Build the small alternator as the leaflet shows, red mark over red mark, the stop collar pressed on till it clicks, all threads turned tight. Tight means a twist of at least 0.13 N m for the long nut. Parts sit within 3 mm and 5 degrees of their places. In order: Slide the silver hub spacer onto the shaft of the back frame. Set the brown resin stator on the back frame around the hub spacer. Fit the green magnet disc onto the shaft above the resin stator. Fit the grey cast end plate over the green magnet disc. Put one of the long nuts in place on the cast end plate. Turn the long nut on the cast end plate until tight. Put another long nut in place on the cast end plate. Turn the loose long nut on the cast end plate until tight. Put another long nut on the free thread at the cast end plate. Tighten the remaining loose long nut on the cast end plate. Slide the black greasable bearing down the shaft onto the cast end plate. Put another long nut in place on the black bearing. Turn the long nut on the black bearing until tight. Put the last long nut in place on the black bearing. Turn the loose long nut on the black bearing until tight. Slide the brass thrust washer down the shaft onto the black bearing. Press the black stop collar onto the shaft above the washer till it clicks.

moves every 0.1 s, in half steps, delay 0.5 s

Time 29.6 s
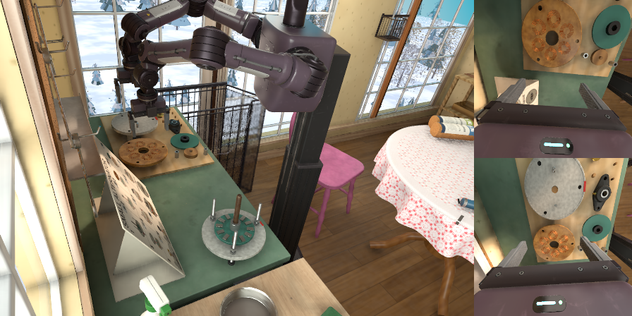C535 R415654554500600500589500546109e469565603 L439662510501600502588498548110e493566463

hold
hold
hold
L504498498
L507498498
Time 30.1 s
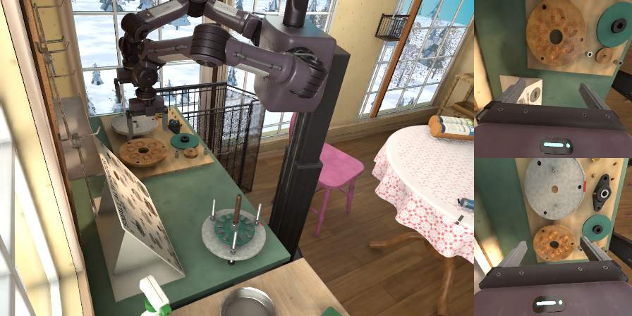C535 R415654554500600500589500546109e469565603 L438662509500600500588500547110e493564464

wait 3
R503502500 L503504500500502500500
R503510500 L503512500
R504526498 L503532500
R503544497 L503554497
R501568496 L503578497
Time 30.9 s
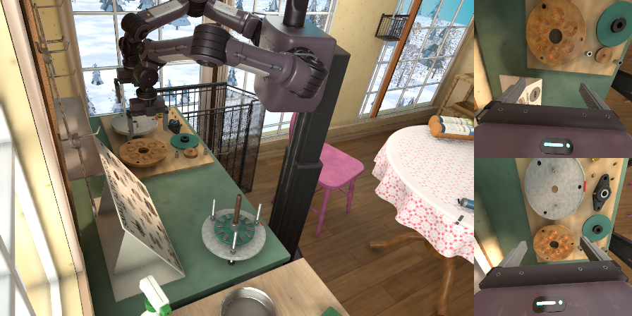C535 R415654554500600500589500546109e469565603 L439661509500600500588500547110e493564464

R502588494 L504588498
R504596495 L504582498
R503592497 L504564498499500502500
R504576495 L503538500
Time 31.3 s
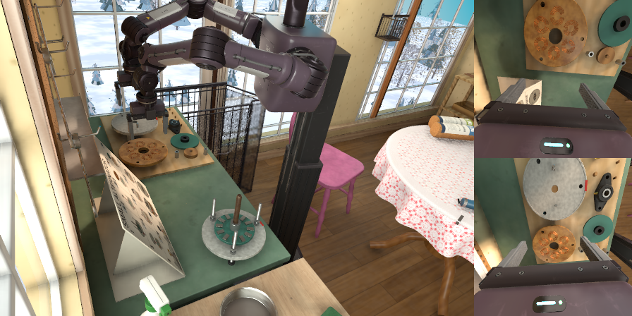C535 R416658554500600500589500546109e468566603 L439667509500600500588500547110e492566464

R504554498 L504516498
R504530498e498518480 L504504498
R504514498
L503498500
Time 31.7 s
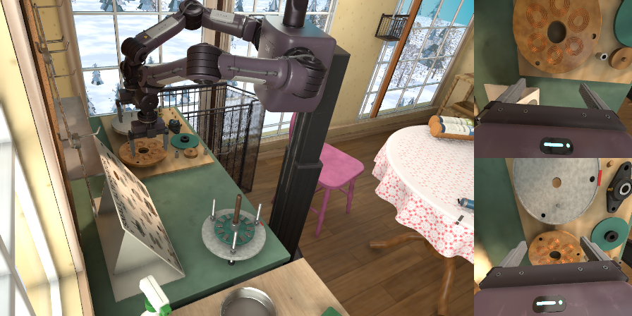C535 R415678553501600500589499546109e466576600 L438685509501600500588499547110e490577466

Le498500509
hold
hold
hold
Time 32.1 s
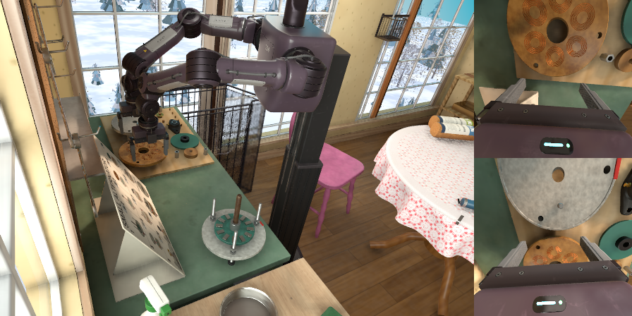C535 R415689553500600500589499547109e466584597 L439689509500600500588500547110e489581467

hold
R504498498
R503498497
hold
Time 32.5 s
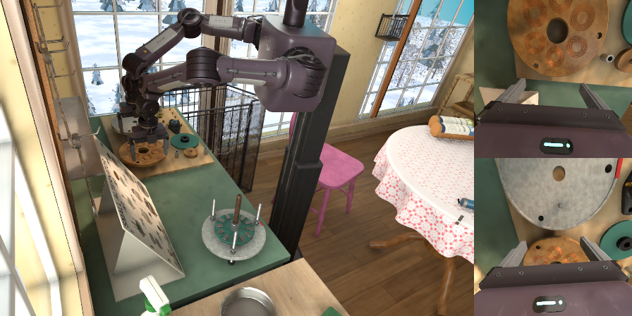C535 R415689553500600500589500546109e466584596 L438689509500600500588500547110e489580468

R504498498
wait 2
R503502500 L503504500
R503510500 L503512500
R504524498 L503526500
R504538498 L502538501
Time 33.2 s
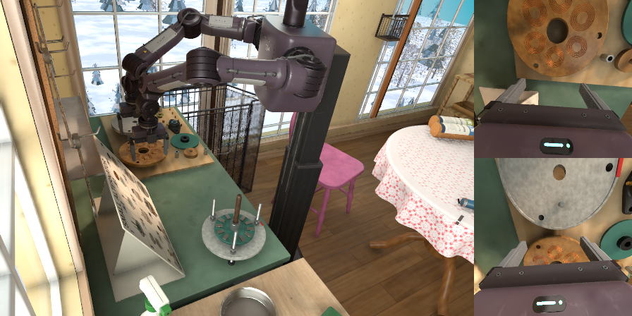C535 R415689552500600500589500546109e465584596 L438689509500600500588500547110e489581468

R504544498 L502542501
R504540498 L502540501e501542514
R507526495 L502528504e501534514
R509514492 L500516506e500522518
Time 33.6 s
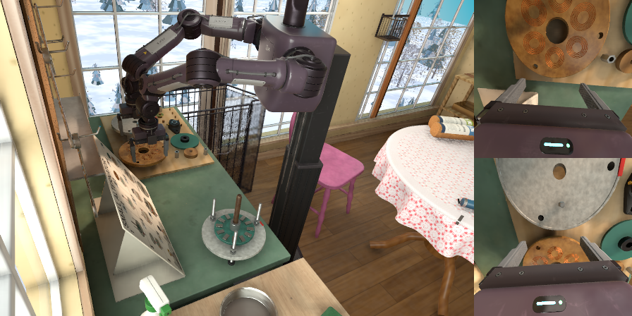C535 R415691552500600500589500546109e465585596 L438691509500600500588500547110e489582468

R511504491 L497504510
R510500488 L497500513
R510498485 L498498512
R511498481 L496498515
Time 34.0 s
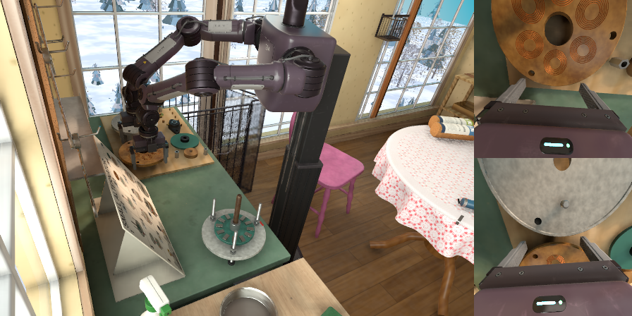C535 R415700552501600500589499546109e466591593 L438700509500600500588500547110e489589471

R512498479497498500500 L495500519
hold
R514498478
hold
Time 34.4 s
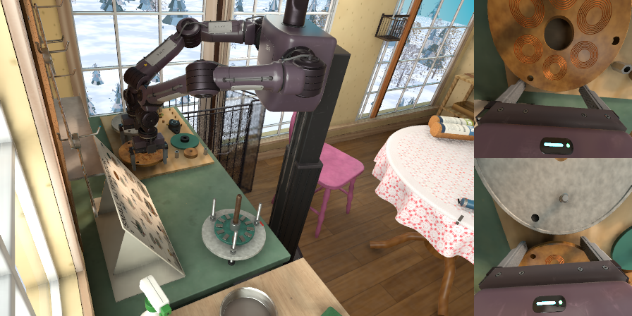C535 R416701551500600501589500546110e466592592 L437701511500600499588500547110e489591474

L495500519
hold
L495498519
R514496478 L495496519
R514490478 L495490519
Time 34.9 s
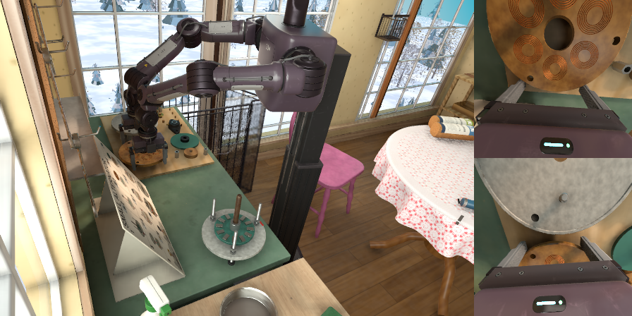C535 R416701551499600502589500546110e466592591 L437701511501600498588500547110e489592475

R515476476 L496476517
R519460474494500498500 L497458516505502504500
R532442472494504498500 L505440509505508504500
R543430468496508499500 L510428503506512502500
R556426461496514499500 L518422494506518502500
R568426453494520498500 L523422485506522502500
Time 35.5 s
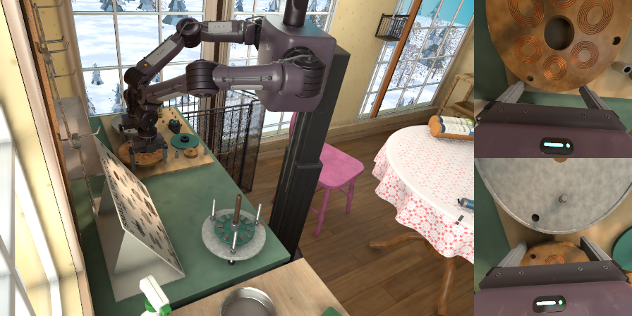C535 R416701551499600502589500546110e466592591 L437701511501600497588500547110e488591475

R577424449494524498500e503466515 L528424482506526502500e518440450
R581424448494524498500e504466508 L530424480507528501500e522440456
R580424445493526499500e504460501 L531424482507528501500
R580424445494526500500e505452494 L533426483507528501500
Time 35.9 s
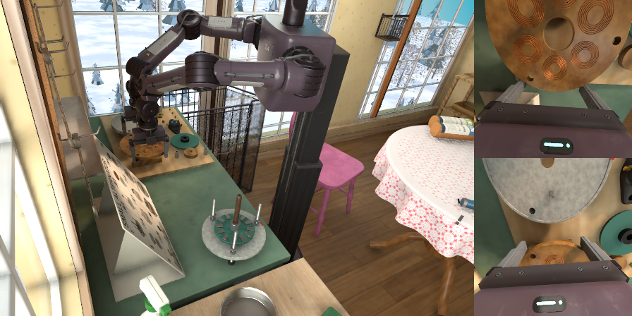C535 R421689549499600503592500540110e466585597 L439689508501600497591500541110e489584470

R580424445494526500500e507444485 L533426486507528501500
R579426443494526500500e510440479 L534426487506528500500
R575428442494526500500e511444478 L533428489506528500500
R568430444492524501500e514448478 L531432492506526500500
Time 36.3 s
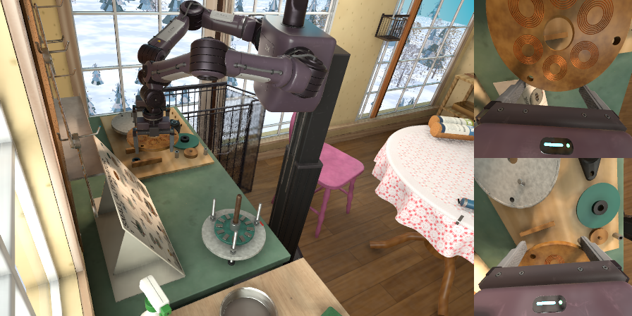C535 R436675543500600503598500522110e466578603 L446675499501600497597500523110e493571458

R555442450492520501500e514454480 L527444499507522498500
R540454458493514502500e510468482 L522456508507518498500
R525468467493508502500 L514472514
R510478472 L509484521507506498500
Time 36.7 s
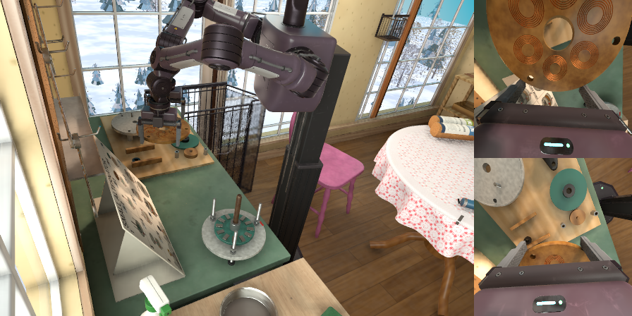C535 R452660536500600504600500501110e468566601 L453660491499600497600501502110e501559447

R504486477 L505490522
R501488477492500504500 L505492525504502498500
hold
hold
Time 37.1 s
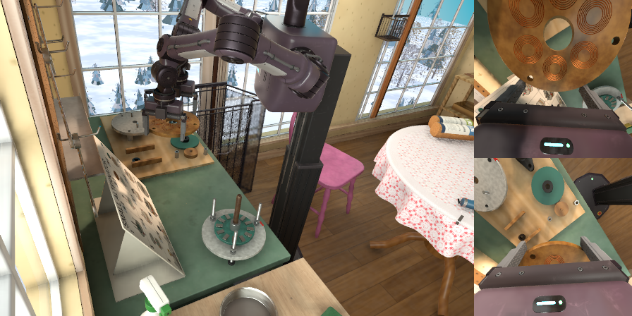C535 R463651531501600503599499487110e471556598 L457650486499600497599501488110e508552441

hold
B499502507
B498505519
R501490474 B497509532
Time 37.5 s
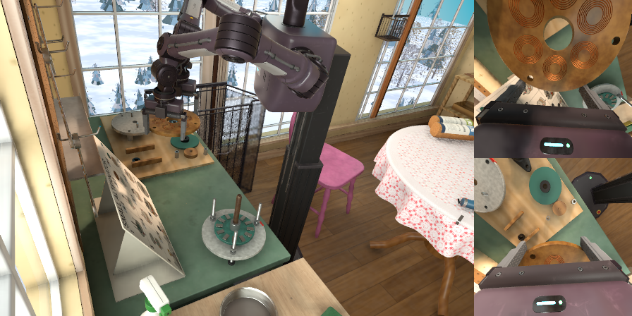C535 R464650530501600503599499485110e471556598 L457649486499600497599500486110e509551441

B496513544
B495517554
B494519563
B493520569
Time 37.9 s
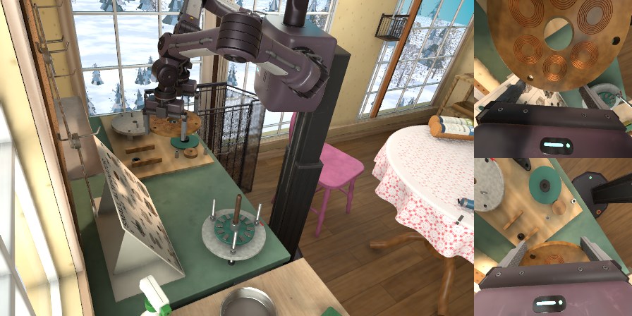C535 R464650529501600503599499487110e471556597 L458649484499600497599500488110e510551440

B492521574
L501492527 B492522575
B492521573
B492520569
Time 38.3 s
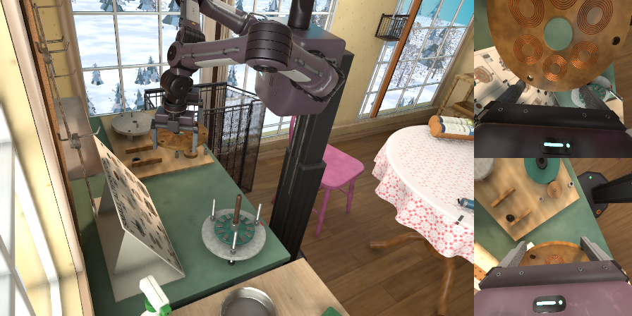C535 R470650508501600503600499501110e467556579 L471649463500600497600500502110e526551429

B493518563
B494516555
B496513545
B497510533
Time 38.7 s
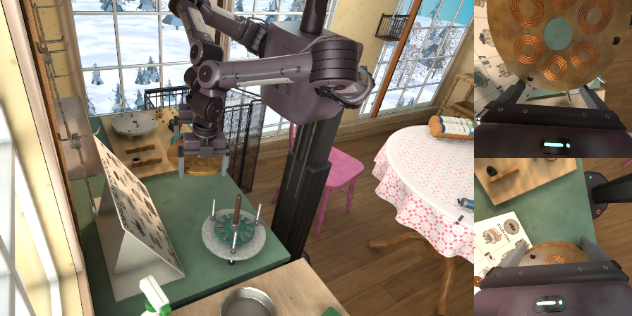C535 R485650478500600503597499524110e467556548 L496649434500600497597500524110e557551414

B498506520
B499502508
hold
hold
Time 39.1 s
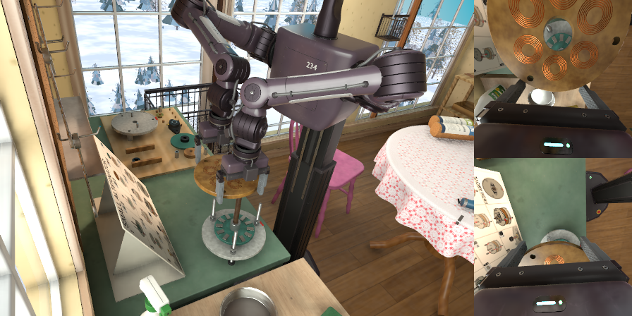C535 R503650457499600503591499541110e472556521 L522649416501600497591500542110e587551407

hold
hold
hold
hold
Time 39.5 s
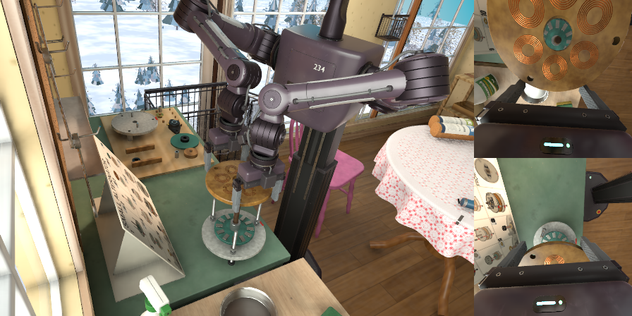C535 R509650452499600503589499546110e475556511 L529649412501600497588500547110e597551406

hold
hold
hold
hold
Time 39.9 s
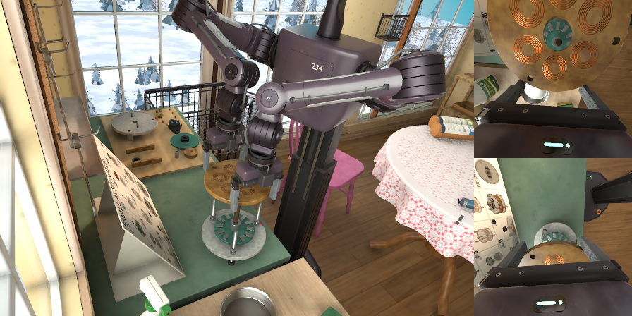C535 R508650452499600503589499546110e475556512 L529649412501600497589500546110e597551406

hold
hold
hold
hold
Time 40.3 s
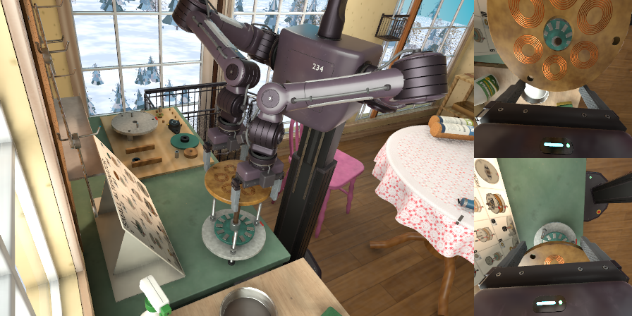C535 R508650452499600503589499546110e475556511 L529649412501600497589500546110e597551406

R513492482 L491496524
R514496480 L492500522
R516506477493498499500 L495510519
R518516476 L499520517
R521530476 L499534517506500502500
R521542476491498498500 L499546517
R516550477 L495554519
R512552479 L490556521
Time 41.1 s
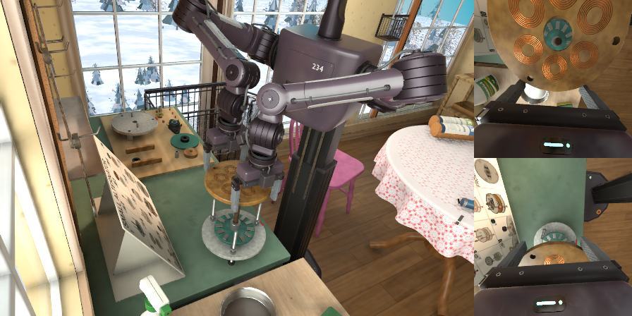C535 R508650452499600503589499546110e475556511 L529650412501600497589500546110e597551405

R513550482 L489554522
R513544482e505526481 L491548524
R514532483493498499500e506520484 L491536524
R513522482e506514487 L491524524
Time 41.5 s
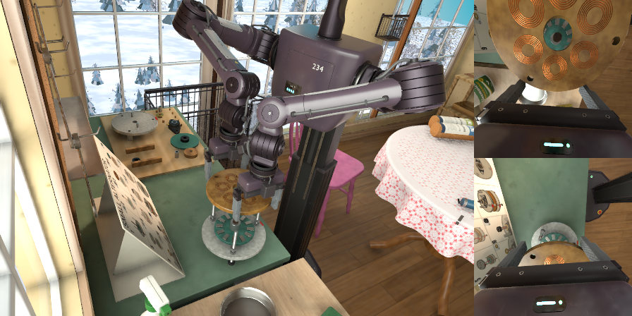C535 R510659451499600504589499546110e475561507 L531658411501600497588500547110e597556404

R511512483 L489514525
R511502483 L488506524
R513496482 L489502522
R513494482
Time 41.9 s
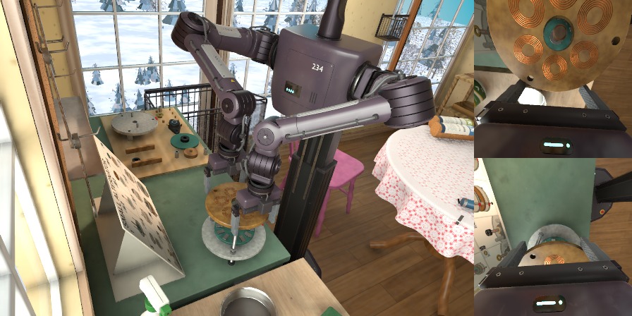C535 R510671450500600503589499546110e475568504 L531671410501600497588500547110e594563402

hold
hold
R513494482 L489496522
R513498482 L489502522e489500504
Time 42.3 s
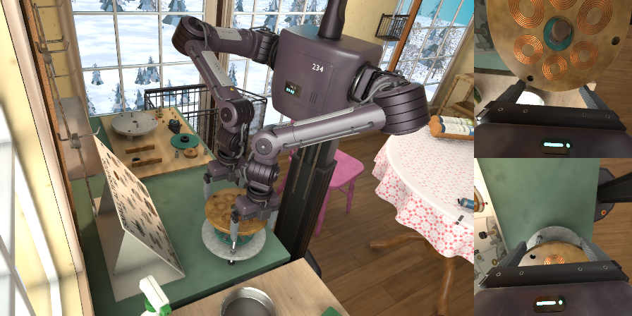C535 R510676450499600504588499547110e476570503 L531676411501600497588500547110e592566402

R511510483 L488512524
R511520483 L488524524
R513532482 L488536524
R513540482 L489542522e484544497
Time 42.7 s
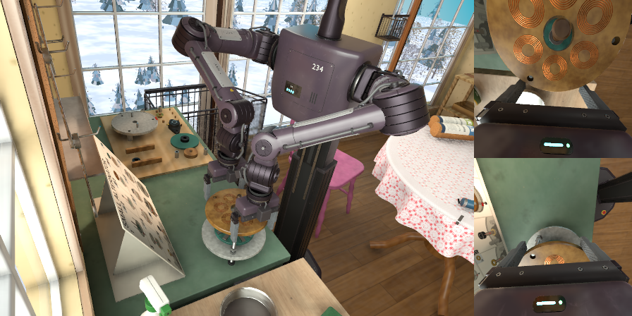C535 R510677450499600503588499547110e476570502 L531676410501600497588500547110e592566402

R513536482 L489540522e491546495
R513528482 L491532524e491538498
R513518482 L491520524e487522503
R513508482 L489510522
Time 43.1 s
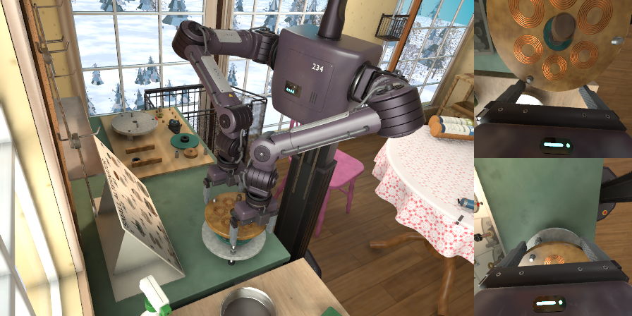C535 R510682450499600504589499546110e476573502 L531681411501600497588500547110e590568402

L488502524
R511496483 L488498524
hold
hold
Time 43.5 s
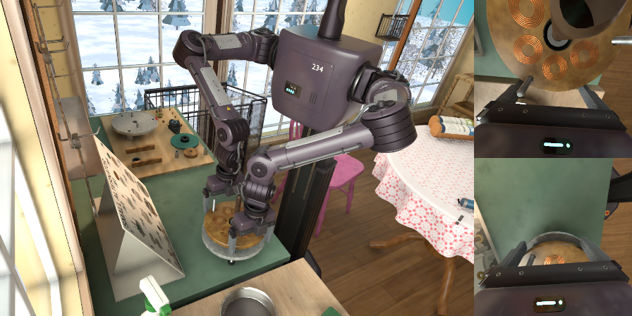C535 R510691450499600504588499547110e477579499 L531691410501600497588500547110e589576401

R509496489 L493498518
R504496495 L495498512
R502496501 L499496504
R499496507 L501496498
R495496512 L505496494
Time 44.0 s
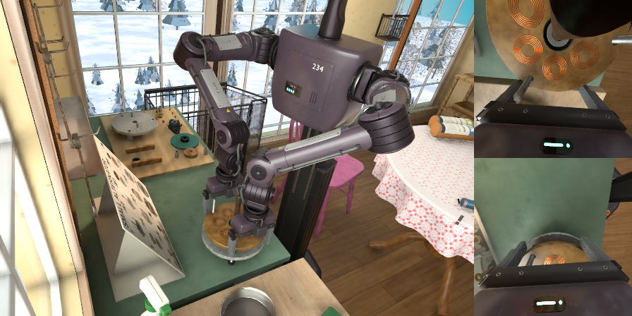C535 R510692450500600503588499547110e477580499 L531692410501600497588500547110e588577401

R494498513 L506498492
L505498497
L503498500
hold
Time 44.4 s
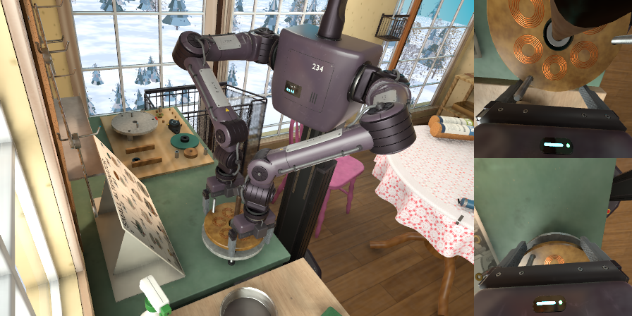C535 R510692450500600501588499547110e476580500 L531692410501600499588500547110e589577401

hold
hold
hold
L500498503
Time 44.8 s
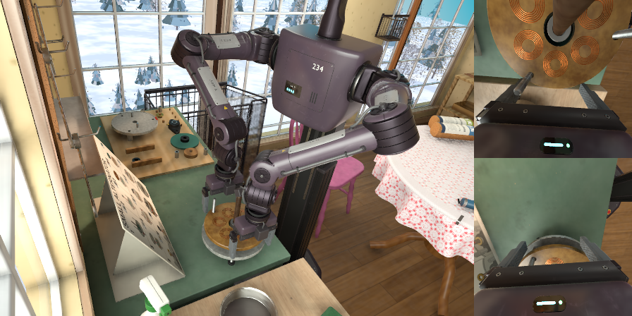C535 R509692452500600500588500547109e475580502 L532692409500600500588500547110e591577400

R500500503
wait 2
R500498503
hold
R500496503 L500496503
R500492503 L500492503
R502482501 L500478503
R502466501e500476503 L502460501
R499450504500502500500e498466509 L503442497502498501500
R498436512500506500500 L505428488503494503500
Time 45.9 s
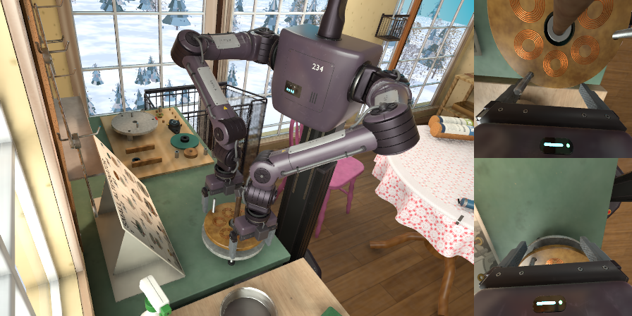C535 R509692452500600500588500547109e475580502 L532692409500600500588500547110e591577400

R492438525502514501497 L509430471506484505500
R484456544506526502500 L514444446512472507500
R475480567509540502500 L523462423517460511500
R467504589512554502500e471506556 L534476401520448517500e583512486
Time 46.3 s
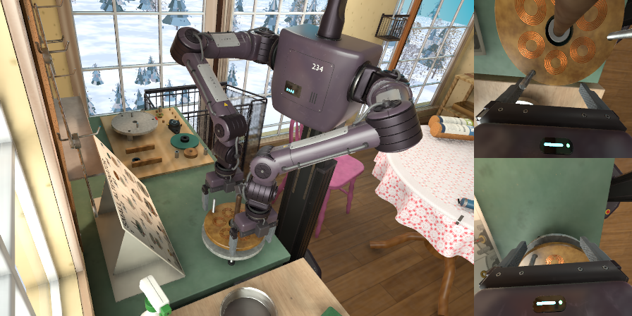C535 R509688452500600500588500547109e474577503 L531687409500600500588500547110e592574400

R461522606514562502489e469514565 L548478396520440522500
R458532616516568500500e467524580 L563470404518436525500
R459536620514570499494e471528588 L575458420515438528500
R461536621515572497500 L587444434511440527500
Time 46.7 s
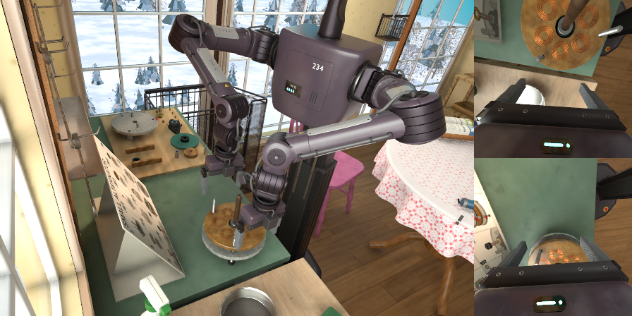C535 R507676457499600502593500537109e471570509 L533673402496600505582501557110e602568398

R459532620515572494494 L592436449507442526500
R461530618514570493500 L595434462504446527500
R459524617512572492494e508534637 L586440473502456523500
R459516617512572489500e524534643 L571454481501466517500
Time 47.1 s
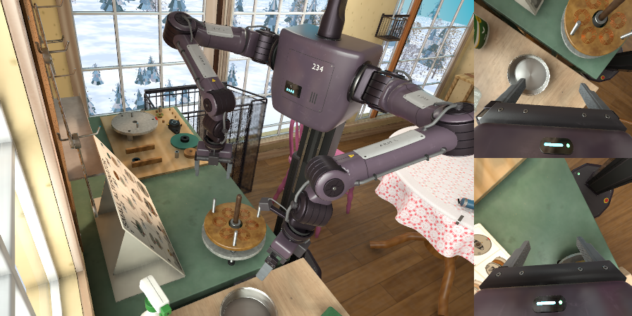C535 R498680479501599512600500492095e464573525 L543667380476596513550500587110e626572396

R458508616509574486493 L549468489501476511500
R456504615506574487500 L525482495500486506500
R456500615506574487494 L511492499499494502500
R457500613504574485500
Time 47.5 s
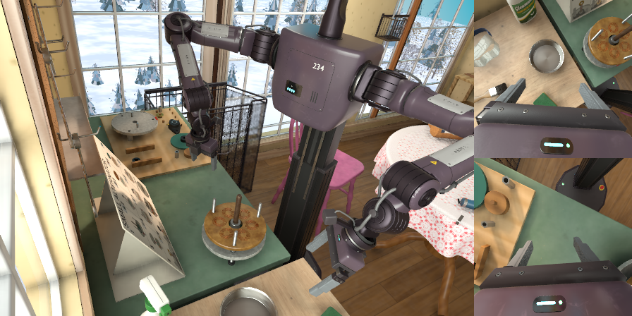C535 R490687504514597519580500441083e460579551 L563654367452588503507501600110e658579407

R461498608502572486495e568506584
R462498604499568486500e558494559 Le495494496
R465498588499558489497
R472498568499546492500
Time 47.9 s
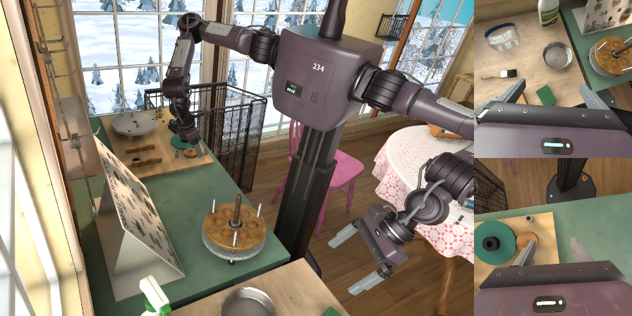C535 R480689530532594512536499407070e470585583 L574647364444583493488500599110e671586417

R480498543498532493500
R489500525498516496500
R497500510500506500500
hold
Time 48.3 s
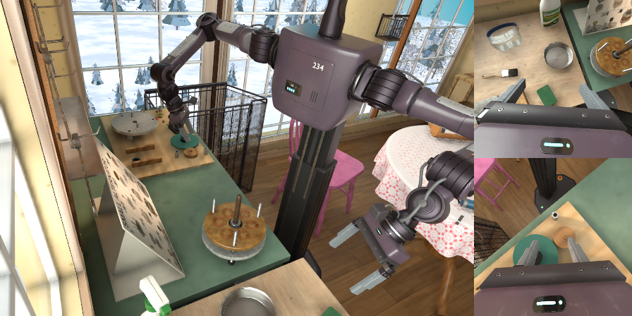C535 R471689554544589491481499402059e485586603 L575647364444583492487500599110e671585417

hold
hold
hold
hold
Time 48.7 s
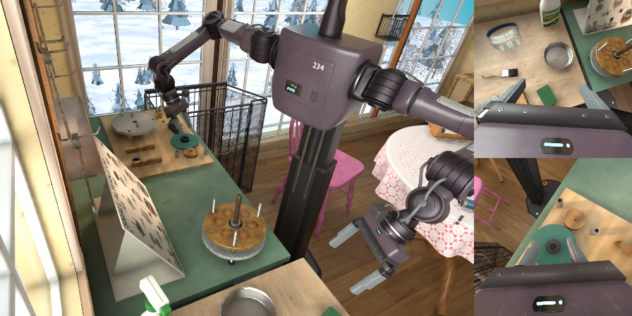C535 R466689564545587478457500410056e489586606 L575647364444583492487501599110e671585417

hold
R503498500
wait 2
R502500501
R502504501
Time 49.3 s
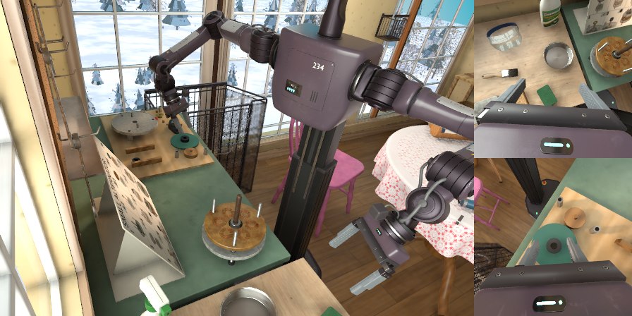C535 R466689565545587478456500410056e490586606 L575647364444583492487500599110e671585417

R502508501
R502520501
R502538501
R502546501498500499500
R502542501
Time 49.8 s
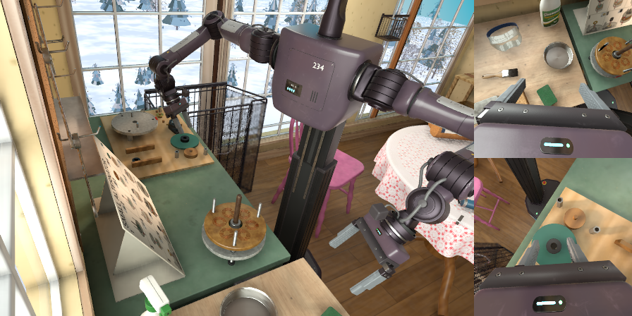C535 R466689564545587478456500410056e490586606 L575647364444583492487500599110e671585417

R502532501
R503518503
R502508501
hold
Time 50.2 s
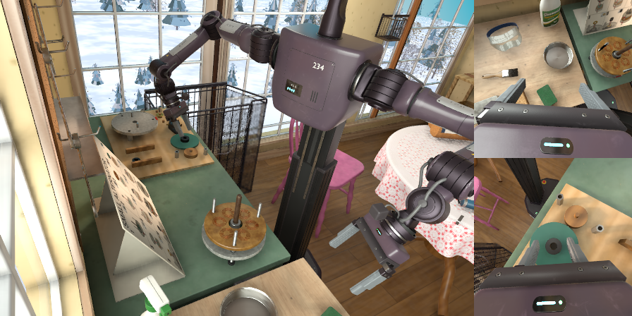C535 R466694564545587478456500410056e487586604 L575647364444583492487500599110e671585417

hold
hold
R503500500500500500460
R503500500500500500460
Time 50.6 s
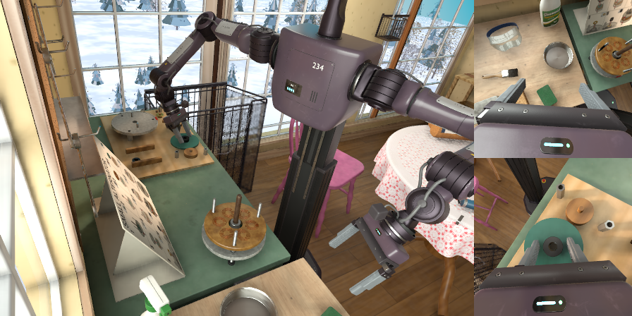C535 R466701565546586478456500410056e483587601 L575647364444583492487500599110e671585417

R502500501500500500460
R502500501500500500460
R502500501500500500461
hold
hold
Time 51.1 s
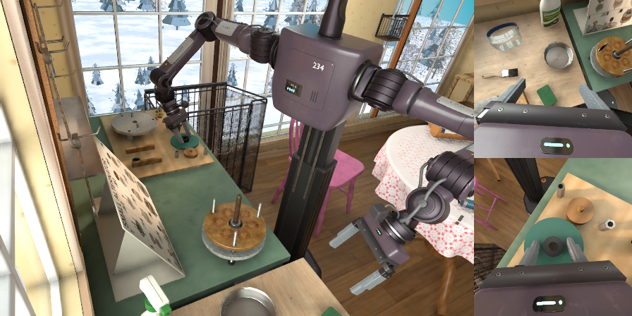C535 R466702565545586478456500410056e483587600 L575647364444583492487500599110e671585417

hold
R502496501
R502490501
R502474501
R501458498500498500500
R504452493499492502500
R507454485500484500500
R507458467500466500500
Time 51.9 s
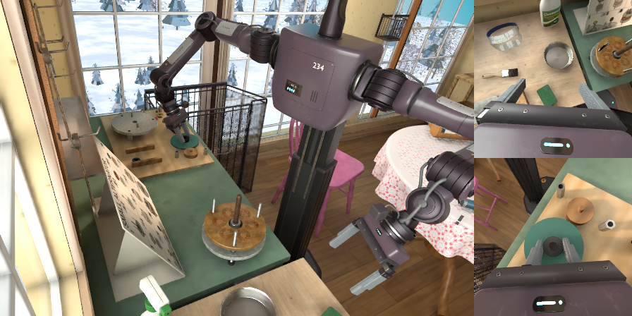C535 R466702565545586478456500410039e483587601 L575647364444583492487500599110e671585417

R507472448500444500500
R509484427498422499500
R511490412498406499500
R512492405500396500500
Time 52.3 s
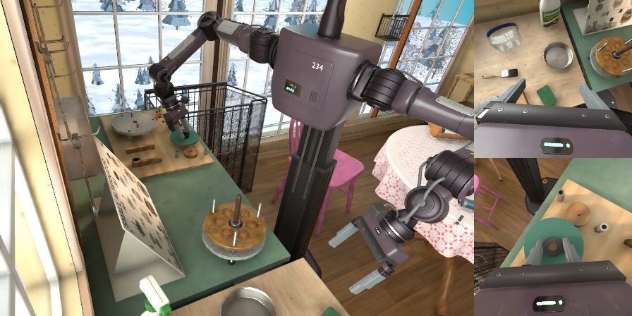C535 R466695564545587479459500409039e486586603 L574646364444583492487501599110e671585417

R513492404500394500500e430506363
R516490404498394499500e443490350
R514488405500394500500e460468333
R518488408500392500500e479454326
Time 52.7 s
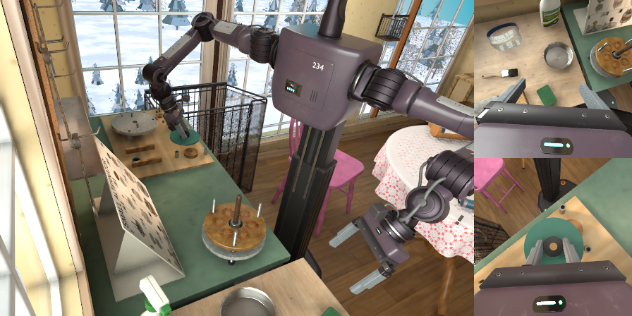C535 R468690554550587499498500400039e477587595 L575646364444583492487501599110e671585417

R517490405499394502500e504452328
R519488403500394500500e523464339
R520484402500396500500e536476361
R523472402498398499500e550458375
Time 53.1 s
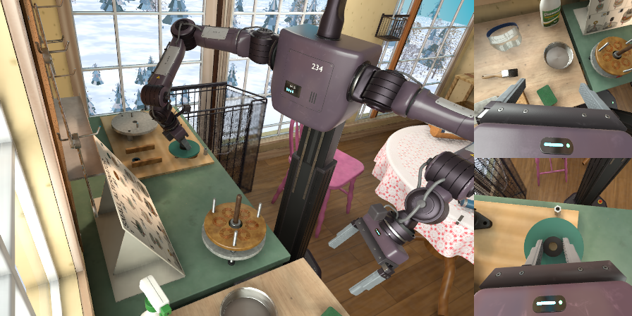C535 R470690533536587535571500430039e462587566 L574647364444583492487501599110e671587417

R527456405500400500500e558442394
R529436409500404500500e555438426
R535420412500406500500e547436453
R537408416500408500500e536438478
